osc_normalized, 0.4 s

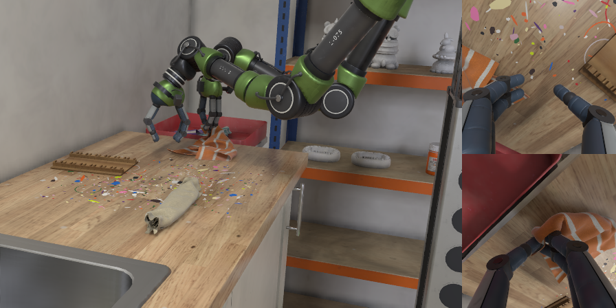R 605 -205 972, 0 11 -99, -83 56 7, 0, tips 0 -6 147, 12 5 148, -12 6 147. L 647 10 978, 1 0 -100, 78 62 1, 42, tips 0 30 145, 12 -29 147, -12 -29 147. Base. Camera 76 1323 1330, 27 -92 -27, -95 -29 5

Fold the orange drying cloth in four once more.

[-0.005, -0.001, 0.000, 0.149, -0.011, 0.000, 1.00, 0.000, 0.000, 0.000, 0.000, 0.000, 0.000, 0.000, 0.000, 0.000, 0.057, -0.240, -0.101, 0.003, 0.019, 0.050, 0.34, 0.000, 0.000, 0.000, 0.000, 0.000, 0.000, 0.000, 0.000, 0.000, 0.000, 0.000, 0.000]
